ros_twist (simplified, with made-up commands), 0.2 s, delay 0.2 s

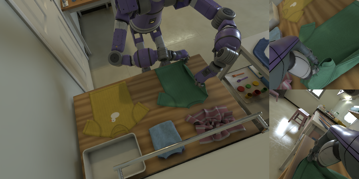R 381 90 36, 0 35 -94, 0 94 35, 0, tips 14 55 118, 22 43 121, 3 60 127, -12 49 122. L 608 79 86, 0 19 -98, 0 98 19, 0, tips 16 -47 122, 23 -58 127, 3 -51 124, -12 -48 122. Base. Camera 966 -359 872, -50 6 -86, 31 94 -11

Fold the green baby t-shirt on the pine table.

right_twist: {linear: {x: 0.000, y: -0.017, z: -0.005}, angular: {x: 0.26, y: 0.01, z: 0.00}}
right_gripper: {position: 0.000}
right_thumb: {thumb_x: 0.000, thumb_y: 0.000, thumb_z: 0.000}
right_index: {index_x: 0.000, index_y: 0.000, index_z: 0.000}
right_middle: {middle_x: 0.000, middle_y: 0.000, middle_z: 0.000}
right_ring: {ring_x: 0.000, ring_y: 0.000, ring_z: 0.000}
left_twist: {linear: {x: -0.001, y: -0.078, z: -0.043}, angular: {x: 0.23, y: -0.01, z: 0.01}}
left_gripper: {position: 0.000}
left_thumb: {thumb_x: 0.000, thumb_y: 0.000, thumb_z: 0.000}
left_index: {index_x: 0.000, index_y: 0.000, index_z: 0.000}
left_middle: {middle_x: 0.000, middle_y: 0.000, middle_z: 0.000}
left_ring: {ring_x: 0.000, ring_y: 0.000, ring_z: 0.000}
cmd_vel: {linear: {x: 0.000, y: 0.000}, angular: {z: 0.00}}
